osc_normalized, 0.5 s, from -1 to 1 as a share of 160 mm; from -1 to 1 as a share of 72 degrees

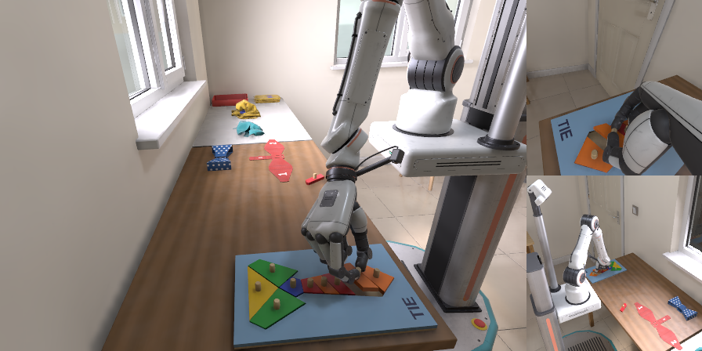R 369 437 37, -31 29 -91, 69 72 -1, 0, tips 25 50 154, 26 78 157, 10 63 89, -15 60 80, -31 59 72. Base. Camera 540 867 476, 2 -90 -43, -100 -1 -4

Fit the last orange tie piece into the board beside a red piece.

[0.001, -0.009, -0.019, 0.005, -0.003, 0.001, 1.00, 0.000, 0.000, 0.000, 0.000, 0.000, 0.000, 0.000, 0.000, 0.000, 0.000, 0.000, 0.000, 0.000, 0.000, 0.000, 0.000, 0.000, 0.000]
